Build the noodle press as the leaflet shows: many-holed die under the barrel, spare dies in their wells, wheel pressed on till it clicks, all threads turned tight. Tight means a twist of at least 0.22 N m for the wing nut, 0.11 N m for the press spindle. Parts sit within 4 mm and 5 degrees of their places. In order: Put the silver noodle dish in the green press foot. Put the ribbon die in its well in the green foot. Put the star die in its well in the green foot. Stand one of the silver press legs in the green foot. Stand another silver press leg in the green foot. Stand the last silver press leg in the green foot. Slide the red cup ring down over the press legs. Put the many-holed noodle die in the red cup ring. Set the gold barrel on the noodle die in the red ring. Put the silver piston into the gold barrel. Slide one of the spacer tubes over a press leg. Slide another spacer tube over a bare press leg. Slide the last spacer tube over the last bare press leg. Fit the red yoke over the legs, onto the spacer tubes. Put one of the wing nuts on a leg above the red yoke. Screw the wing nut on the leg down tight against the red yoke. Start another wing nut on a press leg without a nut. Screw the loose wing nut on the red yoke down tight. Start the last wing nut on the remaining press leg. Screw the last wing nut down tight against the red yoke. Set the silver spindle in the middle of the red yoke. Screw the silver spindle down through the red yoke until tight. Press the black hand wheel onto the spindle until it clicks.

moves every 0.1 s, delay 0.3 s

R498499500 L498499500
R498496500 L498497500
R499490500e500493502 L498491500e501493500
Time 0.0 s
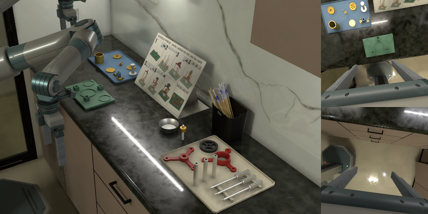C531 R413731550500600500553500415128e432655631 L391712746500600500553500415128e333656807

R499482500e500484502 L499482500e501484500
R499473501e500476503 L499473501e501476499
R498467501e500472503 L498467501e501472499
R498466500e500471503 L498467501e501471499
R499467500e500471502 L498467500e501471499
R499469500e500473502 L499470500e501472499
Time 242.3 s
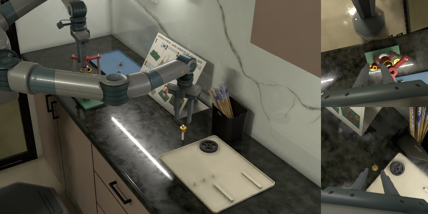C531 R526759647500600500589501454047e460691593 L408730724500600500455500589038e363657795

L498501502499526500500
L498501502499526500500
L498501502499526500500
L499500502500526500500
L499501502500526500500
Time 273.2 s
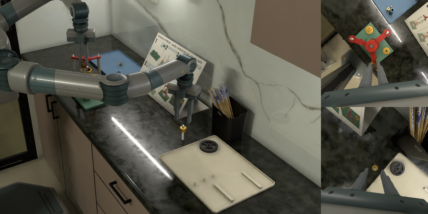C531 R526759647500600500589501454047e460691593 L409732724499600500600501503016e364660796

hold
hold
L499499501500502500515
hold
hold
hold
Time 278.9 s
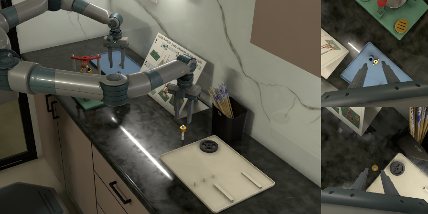C531 R526759647500600500589501454047e460691593 L441771797500600500400500509054e359677805

L496496501500470501500
L497497500500475500503
L497501500501484500500
L497505500500491500500
L498507501500496500500
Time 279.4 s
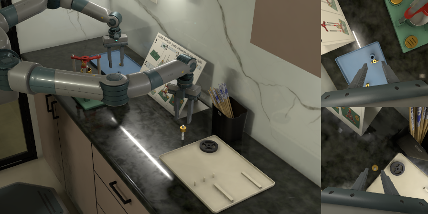C531 R526759647500600500589501454047e460691593 L440769797500600500407500464054e359674805

L499507501
hold
L499502500
hold
hold
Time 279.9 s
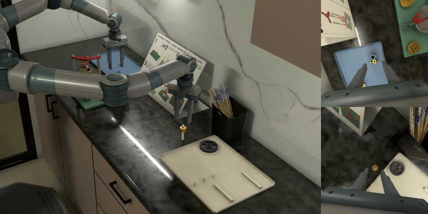C531 R526759647500600500589501454047e460691593 L440771798500600500412500453057e359675805

hold
L498506500500500500496
L498513500500500500494
L498522500
L499528500
L499525500
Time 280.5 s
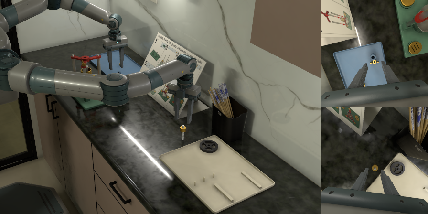C531 R526759647500600500589501454047e460691593 L440772798500600500411500453051e359675805

L499518500
L498510500
L498505500
hold
hold
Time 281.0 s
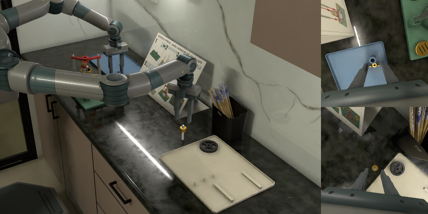C531 R526759647500600500589501454047e460691593 L440782797499600500411499453051e361681805

L499500500500500500460
L499499500500500500460
L498499500500500500461
hold
hold
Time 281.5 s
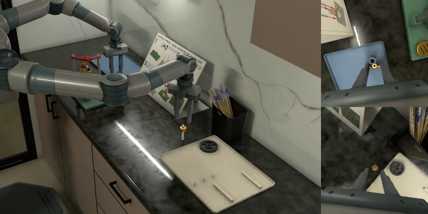C531 R526759647500600500589501454047e460691593 L440783797499600500411500453039e361682805

hold
L499493500
L499485500
L499470500e497484499
L497457499e496476499
L491447494e492467500
L485443487
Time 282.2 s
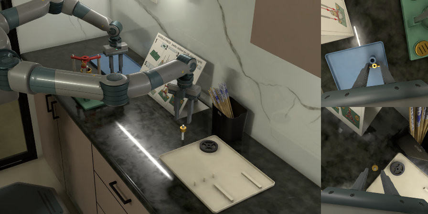C531 R526759647500600500589501454047e460691593 L440780797500600500411500453039e361681805

L476443478
L468444472
L463445467
L460447464
L458449463
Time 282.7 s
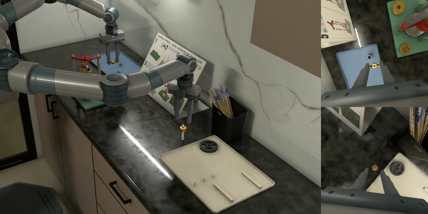C531 R526759647500600500589501454047e460691593 L435760793500600501412500453039e356667806

L457450461
L456451461
L456452460e474465496
L455454459e474466494
L454456458e475466492
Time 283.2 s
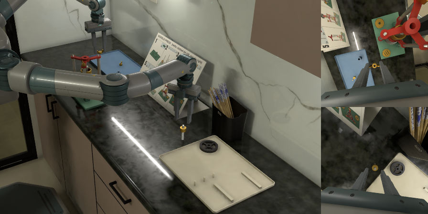C531 R526759647499600500589501454047e460691593 L420739778500600501412501453039e343650807

L453458458
L454461458
L458470462
L464480467
L475494477
